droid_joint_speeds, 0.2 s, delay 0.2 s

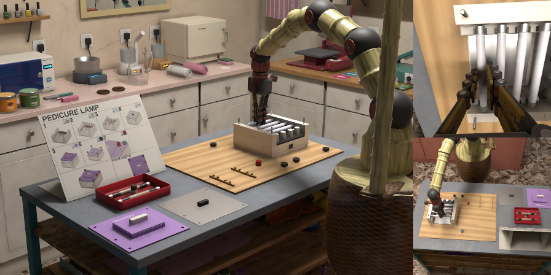R joints 23 40 22 60 0 57 -105, 714 -285 105, 1 0 -100, -99 13 -1, 15. Torso joints 264. Base. Camera -692 1731 844, 61 -73 -31, -77 -64 0

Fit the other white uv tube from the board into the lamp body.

[0.00, 0.03, 0.02, 0.00, 0.00, -0.04, 0.00, 1.00, 0.000, 0.000, 0.000, 0.00]
